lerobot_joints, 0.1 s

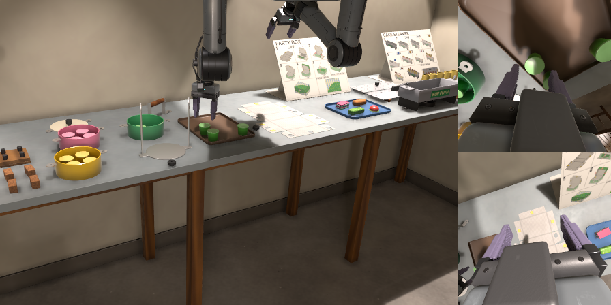R joints -4 1 -1 125 4 -86 -3, 490 -246 1138, 56 0 -83, 0 -100 0, 94. L joints -17 5 -19 101 9 -83 -34, 305 159 881, 0 0 -100, -69 -72 0, 58. Torso joints 651. Base. Camera -1246 771 1469, 83 -39 -41, -40 -91 4
{"right_j1.pos": -4.1, "right_j2.pos": 0.6, "right_j3.pos": -1.3, "right_j4.pos": 124.7, "right_j5.pos": 4.3, "right_j6.pos": -86.4, "right_j7.pos": -3.0, "right_grip.pos": 100, "left_j1.pos": -17.4, "left_j2.pos": 5.0, "left_j3.pos": -18.7, "left_j4.pos": 101.5, "left_j5.pos": 9.3, "left_j6.pos": -83.4, "left_j7.pos": -33.5, "left_grip.pos": 62, "t1.pos": 651.2, "forward.pos": 0.0, "left.pos": 0.0, "turn_left.pos": 0.0}

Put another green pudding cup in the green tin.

{"right_j1.pos": -4.1, "right_j2.pos": 0.6, "right_j3.pos": -1.2, "right_j4.pos": 124.8, "right_j5.pos": 4.3, "right_j6.pos": -86.4, "right_j7.pos": -3.0, "right_grip.pos": 100, "left_j1.pos": -17.5, "left_j2.pos": 4.6, "left_j3.pos": -18.2, "left_j4.pos": 100.5, "left_j5.pos": 9.0, "left_j6.pos": -82.4, "left_j7.pos": -33.9, "left_grip.pos": 62, "t1.pos": 651.2, "forward.pos": -0.2, "left.pos": 0.0, "turn_left.pos": 0.0}
